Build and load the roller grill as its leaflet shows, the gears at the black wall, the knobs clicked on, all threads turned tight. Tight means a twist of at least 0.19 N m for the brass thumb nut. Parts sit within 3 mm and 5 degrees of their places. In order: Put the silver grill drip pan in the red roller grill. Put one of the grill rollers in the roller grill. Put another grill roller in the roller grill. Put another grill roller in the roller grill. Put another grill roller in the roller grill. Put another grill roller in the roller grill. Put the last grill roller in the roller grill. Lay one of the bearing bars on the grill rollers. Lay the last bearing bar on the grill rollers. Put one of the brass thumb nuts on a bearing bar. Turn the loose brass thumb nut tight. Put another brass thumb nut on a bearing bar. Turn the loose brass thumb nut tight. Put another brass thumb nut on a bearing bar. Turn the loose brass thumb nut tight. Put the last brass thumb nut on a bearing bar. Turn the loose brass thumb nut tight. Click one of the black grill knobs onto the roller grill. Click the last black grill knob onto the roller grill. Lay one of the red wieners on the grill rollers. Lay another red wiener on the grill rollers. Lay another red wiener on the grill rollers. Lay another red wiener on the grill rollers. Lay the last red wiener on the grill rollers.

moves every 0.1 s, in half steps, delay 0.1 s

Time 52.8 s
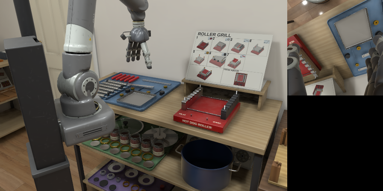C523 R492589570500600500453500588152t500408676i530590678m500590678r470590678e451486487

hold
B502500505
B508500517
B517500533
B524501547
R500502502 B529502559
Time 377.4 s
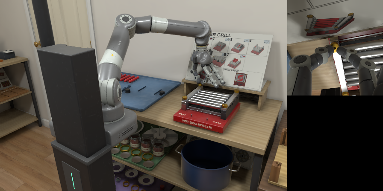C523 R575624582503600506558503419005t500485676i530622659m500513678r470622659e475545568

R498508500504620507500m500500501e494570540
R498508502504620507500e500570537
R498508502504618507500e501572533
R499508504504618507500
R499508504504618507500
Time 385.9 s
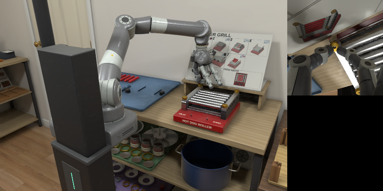C523 R575623582503600505554503416006t500485676i530622659m500513678r470622659e475544567

R500514500500486498500
R498512500502548502500e491530526
R496510501503596505500e486552542
R497510503504616507500m500501502e489560543
R495510503504620507500e491566543
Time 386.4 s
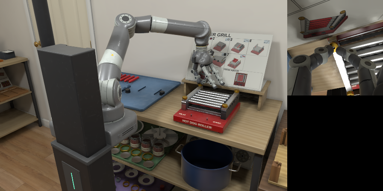C523 R575624581504600505549502413004t500485676i530622659m500512676r470622659e475545568

R497510503506620507500e494568540
R497512505506618507500m500503503e498570537
R497512507506618507500e501570533
R497512507506618507500m500504503e504572530
R498512509506618507500m500504503e508576527
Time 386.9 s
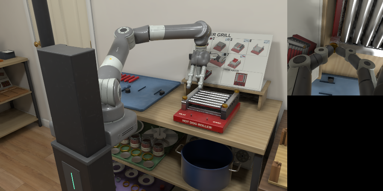C523 R575624581504600504443506418003t500485676i530622659m500511677r470622659e474562578

R500512508506618507500m500505503e511576522
R500512508506618507500e514574517
R500512508506610507500e513568514
R501504506503570503500m500505503
R503498503502518502500
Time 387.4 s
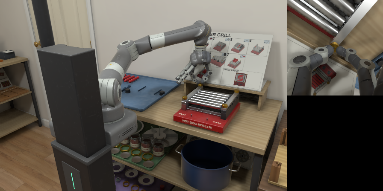C523 R574624582503600505401503513004t500485676i530622659m500512678r470622659e476580583

R501498504500456498500
R498500502497406495500m500503501
R498498500497386495500m500498498
R502496498497384495500m500497498e490432480
R502498498496384493500m500497498
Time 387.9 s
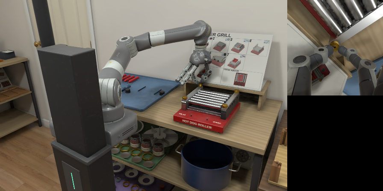C523 R574624582503600505406504465008t500485676i530622659m500516680r470622659e475570581

R500500500496386493500
R500498500497386495500e498440472
R502498500497384495500
R502500500496384493500
R500498500496386493500
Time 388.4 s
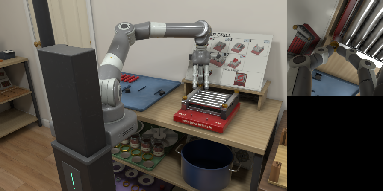C523 R575624582503600505491505401005t500485676i530622659m500513678r470622659e474553573

R500498500497386495500e509448463
R502500500497394495500
R500508500499434496500
R500514500500486498500
R498512500500548502500
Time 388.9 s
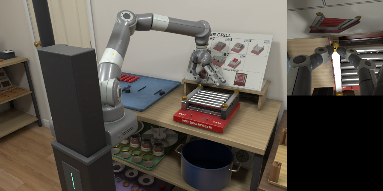C523 R575624582503600505576501435005t500485676i530622659m500513678r470622659e477540563

R496512501503596505500
R496510501504616507500m500502502e487562546
R497510503504620507500e490570547
R497510505506620507500m500504503e492568540
R495510505506620507500e495568536
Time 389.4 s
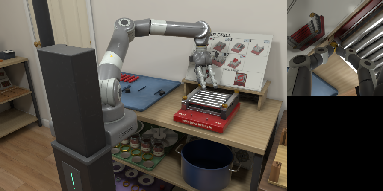C523 R575624581504600504507504400003t500485676i530622659m500511676r470622659e474551572

R497512505506620507500m500504503e499572535
R497512507506618507500m500505503e503574532
R499512506506618507500m500505504e506576527
R499512506506618507500m500506504e511574522
R500512508506618507500e514576519
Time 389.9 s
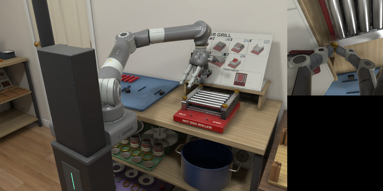C523 R574624581504600505413506451003t500485676i530622659m500511677r470622659e474569580

R500510508504610507500
R501504506503568503500m500506503
R503498503502526502500
R501498504m500506503
R498498502500500500500m500505502
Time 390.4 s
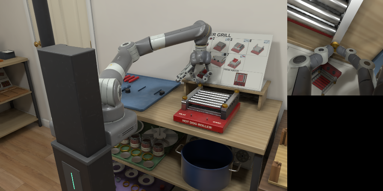C523 R575624582503600505403502524008t500485676i530622659m500515680r470622659e477580583

Rm500498498
Rm500496497
R500500500500492500500
R502502500499452496500m500498499
R502500500497408495500
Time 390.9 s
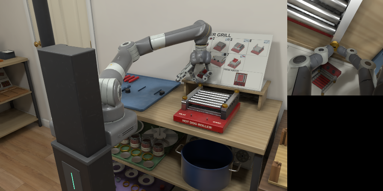C523 R574623582503600505402502521006t500485676i530622659m500514678r470622659e477580583

R500498498497388495500
R502500498497384495500
R502500500496384493500e491438477
R500498500496384493500
R500498500496384493500
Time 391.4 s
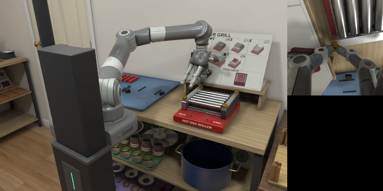C523 R575624582503600505431506428005t500485676i530622659m500513678r470622659e474562578

R502498500496386493500e500442469
R502500500496386493500
R500500500496384493500
R500498500497384495500e510448461
R502500500497394495500
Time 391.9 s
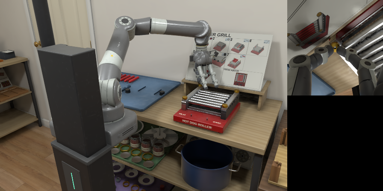C523 R575624582503600505535504406005t500485676i530622659m500513678r470622659e475545568

R500508502497436497500
R500514500500486498500
R498514500500546502500
R496512501503596505500
R496510501504618507500m500503502e485560546
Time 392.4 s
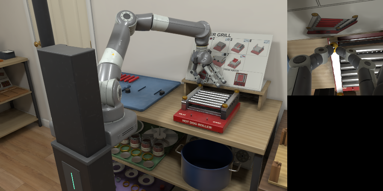C523 R576624581504600505559502419003t500485676i530622659m500511676r470622659e476543567

R495510503506620507500m500503503e490568547
R497510505506620507500m500504503e492566540
R497512505506620507500e496568538
R497512505504618507500m500504503e499572535
R497512507506618507500e503574532
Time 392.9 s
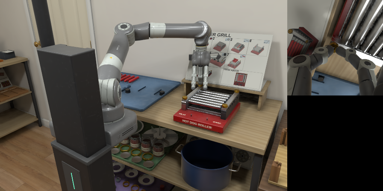C523 R575624581504600505462506408004t500485676i530622659m500511677r470622659e474557575

R499512506506618507500m500505504
R499512506506618507500
R500512508506618507500m500505503
R502512508503610505500m500505503
R503506505503570503500
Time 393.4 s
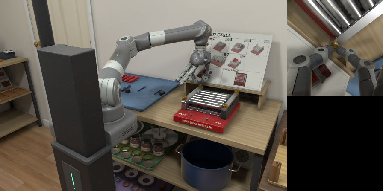C523 R574624581503600505400504493004t500485676i530623659m500512678r470622659e476574582

R503498503500518502500m500505503
R500498502500456498500m500503501e497482497
R498496498499406494500m500499499
R498498498496386493500m500497498
R502498500496384493500m500497498
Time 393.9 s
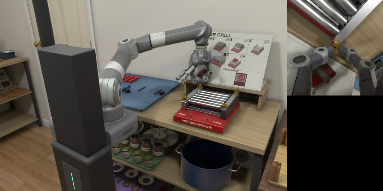C523 R575624582503600505403504476008t500485676i530623659m500516680r470622659e475570580

R502498500496384493500
R500498500496384493500
R500498500496384493500e498438470
R502498500497386495500m500498499
R502500500497386495500
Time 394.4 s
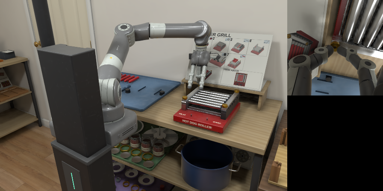C523 R575624582503600505469506405006t500485676i530623659m500514678r470623659e474554574

R502498500496384493500m500499500e507446464
R500498500496384493500
R500500502496394493500
R502508500497436497500
R500514498500486500500
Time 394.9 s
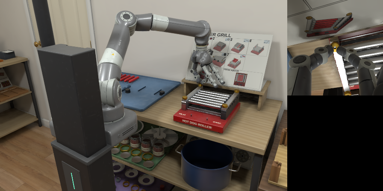C523 R575624582503600505570501429005t500485676i530623659m500513678r470623659e477539563

R498512500500548502500
R496512501503596505500m500502501e484550542
R495512503504616507500e484562548
R495510503504620507500m500503502e489564545
R495510503506620507500m500503503e492564540
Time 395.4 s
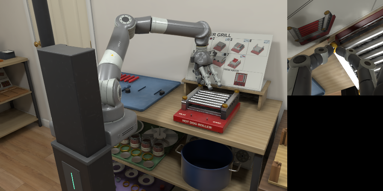C523 R576624581504600505529503404003t500485676i530623659m500511676r470623659e475546569

R495512505506618507500m500504503e496568538
R497512505506618507500e497570535
R497512507506620507500m500505503e503572532
R498512509506620507500e506574529
R500512508506618507500m500505503e507574525
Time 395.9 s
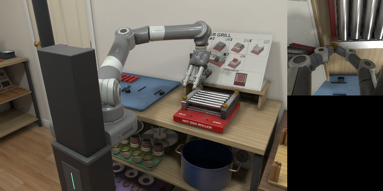C523 R575624581504600505419506442004t500485676i530623659m500511677r470623659e474567580

R500512508506618507500e513578522
R500512508506610507500m500505503
R502504508503568503500
R503498505502516502500m500505504
R500498502500456498500m500504503
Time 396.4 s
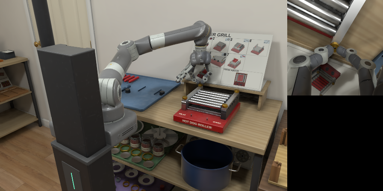C523 R574624582503600505402502522005t500485676i530623659m500513678r470623659e476579583

R500498500497408495500
R498496500497388495500m500497498
R500498500497384495500
R502500500496384493500m500497498e491438477
R500498500496384493500m500498499
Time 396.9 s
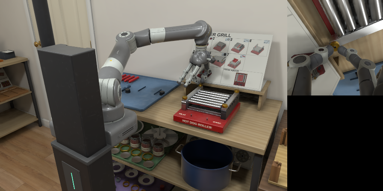C523 R575624582503600505416505446007t500485676i530623659m500515679r470623659e475564579

R500498500497384495500
R502498498497384495500e503442467
R502500500496384493500
R500500502496386493500
R502498500497386495500
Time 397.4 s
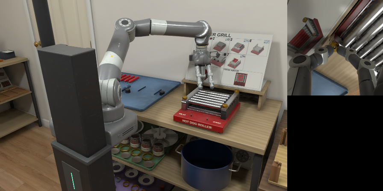C523 R575624582503600505513504401005t500485676i530623659m500513678r470623659e475548570

R502498500497392495500e512454461
R500498500499434496500
R498500500500478498500
hold
hold
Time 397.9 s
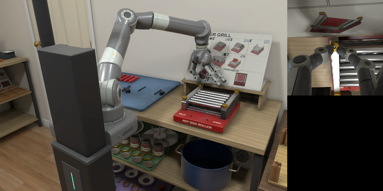C523 R575624582503600505577501436005t500485676i530623659m500513678r470623659e477538562

R498508500
R498514500500510502500
R498512500503550503500
R498512500503594505500
R494512501504614507500m500502501e485558546
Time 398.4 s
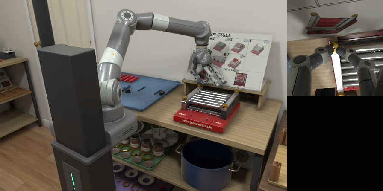C523 R576624581504600505565502424004t500485676i530623659m500512677r470623659e477540563

R495512503504618507500e488566548
R497510505504618507500m500503502e491566543
R497510505506618507500e496568540
R497510505506618507500m500503503
R497510507506618507500
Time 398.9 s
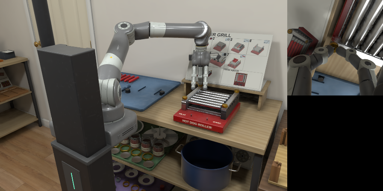C523 R575624581504600505462506408004t500485676i530623659m500512677r470623659e474556575

R498510509506618507500m500504503
R497512507506616507500m500505503
R499510506506616507500e511576522
R499508506506610507500m500509504
R499502506503568505500m500510505
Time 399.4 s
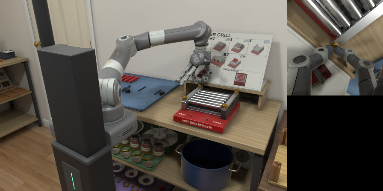C523 R575625581504600505400504494000t500485676i530623659m500508676r470623659e475574582

R499494504500516502500m500511505
R498496502500454498500m500511505
R500500500499406496500m500509503
R502498498497386495500m500498499
R502496498496384493500m500495497e491434477
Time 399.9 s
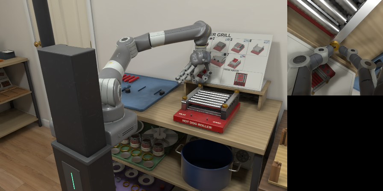C523 R575624582503600505403504476012t500485676i530623659m500520682r470623659e475567580

R500498500496384493500m500494497
R500500498496384493500
R500498500497384495500m500498499
R502498500496386493500e504442469
R502498500496386493500
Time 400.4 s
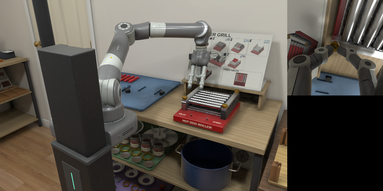C523 R575624582503600505480506402006t500485676i530623659m500514678r470623659e474550571

R500500500496384493500
R502498500496384493500
R502498500497394495500e512460463
R500498500497436497500
R500500500498478498500
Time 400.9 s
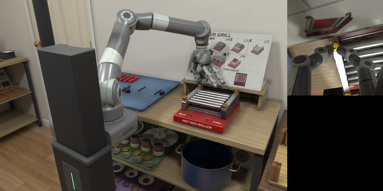C523 R575624582503600505570502429005t500485676i530623659m500513678r470623659e477538562

hold
hold
R500500500
hold
R500506500500502500500
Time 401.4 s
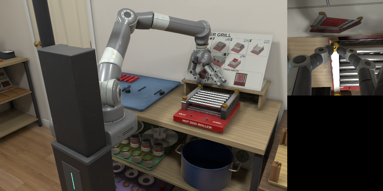C523 R575624582503600505577500436005t500485676i530623659m500513678r470623659e477538561

R500520500500506500500
R500526500502512502500
R497530503502520502500
R497534503501542504500m500502502
R497534503501572506500m500503503
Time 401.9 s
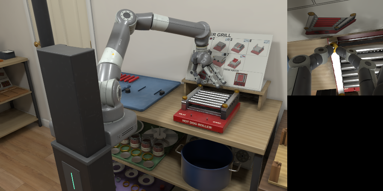C523 R576625581505600506567501426004t500484676i530623659m500511676r470623659e477539563

R497532503502594508500t500501500m500503504
R495532505502600510500e489562545
R495532507502600510500m500505505e491568545
R495530505502600508500t500500501
R495530507502600508500
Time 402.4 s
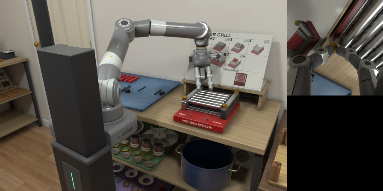C523 R575625581504600505476506403004t500485675i530623659m500512677r470623659e474553573

R497530507504600507500m500504504
R496530509504600507500t500500501
R494530511504600507500e501574533
R495530513502578508500m500505504
R498530509501538506500t500499502
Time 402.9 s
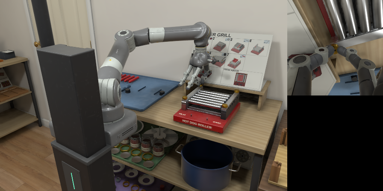C523 R575625581505600505412507452007t500486675i530623659m500516680r470623659e474564579

Rm500499500
Rt500497503m500496499
Rm500494498
R497528505499508504500t500496503m500493497
R497530507499522504500m500492497
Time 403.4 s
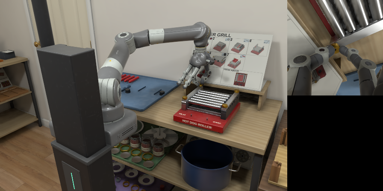C523 R575625581505600506408507461009t500487675i530623659m500519681r470623659e474567580

R497530507499524504500t500495503m500491496
R499530504t500495504m500490496
Rm500489496
Rt500495504m500489496
R501530504m500488496
R501530504499508506500t500494503m500488495
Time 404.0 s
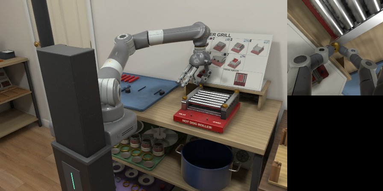C523 R575625581506600506404507473008t500486676i530623659m500517680r470623659e473570581

R501530504499522506500m500488495
R501532504499524506500t500494503m500488495
Rt500494503
Rt500494503m500491497
hold
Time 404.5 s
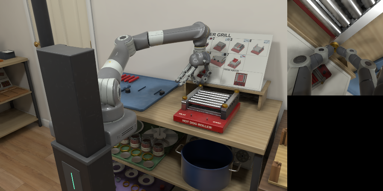C523 R574625582505600506401506485004t500485676i530623659m500513677r470623659e474571581

Rm500491498
R504524501t500484503m500501499
R504510501t500475502m500510499
R504498499497498505500t500473501m500513499
R501484496498492502500t500475500m500514501
R494472493498476502500t500487500m500509502
R488476484497456503500t500502499
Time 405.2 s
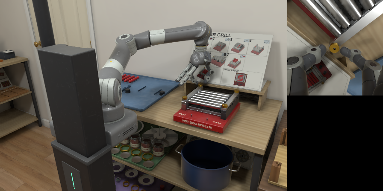C523 R575624581503600505402504482036t500464677i530623658m500523676r470623659e474569580

R487478476494448501500t500510499
R485478477494446501500t500510499
R486482483494454501500t500507499
R491488488496468501500e494478489
R494494493498482500500t500502500
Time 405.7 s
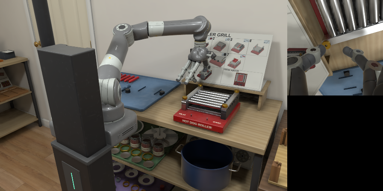C523 R571618576500600501419501441037t500468676i530623658m500528678r470623658e472555575

hold
R500500498
hold
hold
R484502503500496500500t500497500m500504500
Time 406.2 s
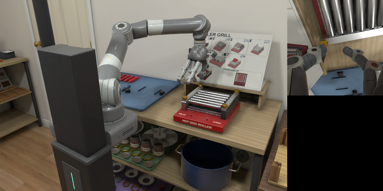C523 R570617575500600500424500435035t500470676i530623658m500528678r470623658e471554574

R465502507500494500500
R440506517500490500500t500497500
R422512527500484500500
R411522542498482500500
R406530557498480500500
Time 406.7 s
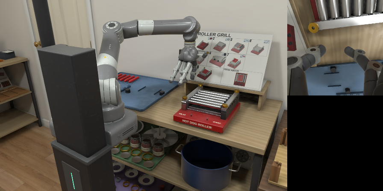C523 R556619580500600501431501427042t500467676i530623658m500531678r470623658e459553575

R410540568498480500500
R419544570498480502500
R424546575500480502500e442536508
R431548578500482500500
R440546574500484500500
